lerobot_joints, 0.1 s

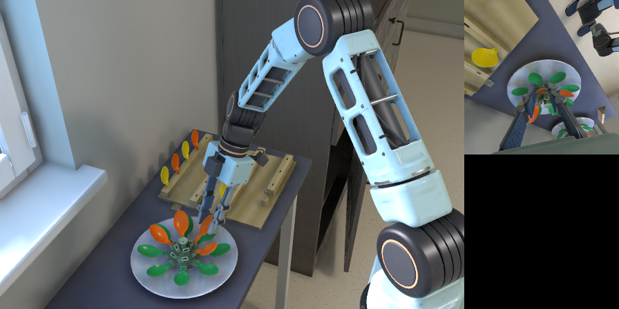R joints 39 43 4 105 30 39 58, 474 -193 82, 18 32 -93, -88 48 0, 30. Torso joints 370. Base. Camera 81 586 968, 31 -72 -62, -92 -39 0
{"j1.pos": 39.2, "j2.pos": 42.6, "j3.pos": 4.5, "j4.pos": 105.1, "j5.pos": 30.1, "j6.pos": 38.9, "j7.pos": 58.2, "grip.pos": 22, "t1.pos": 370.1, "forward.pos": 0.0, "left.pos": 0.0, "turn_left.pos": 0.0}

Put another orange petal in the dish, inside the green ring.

{"j1.pos": 38.8, "j2.pos": 43.1, "j3.pos": 4.7, "j4.pos": 105.2, "j5.pos": 30.4, "j6.pos": 38.1, "j7.pos": 58.3, "grip.pos": 21, "t1.pos": 370.1, "forward.pos": 0.0, "left.pos": 0.0, "turn_left.pos": 0.0}
